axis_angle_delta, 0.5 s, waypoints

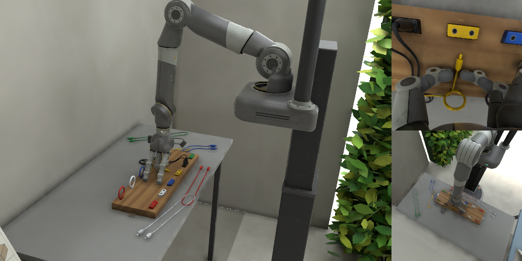R 485 -10 30, 0 0 -100, -5 100 0, 13, tips 0 -20 157, 30 124 157, 0 17 160, -30 124 158. Base. Camera -93 1482 851, 26 -89 -37, -95 -30 6

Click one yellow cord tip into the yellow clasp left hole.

position: 0.0 0.0 -0.2; rotation: -0.29 -0.41 -0.86 0.1; gripper: 0.1; thumb: 0.0 0.5 0.1; index: 0.0 -0.1 0.0; middle: 0.0 -0.7 0.0; ring: 0.0 0.0 0.0
base: 0.0 0.0 0.0
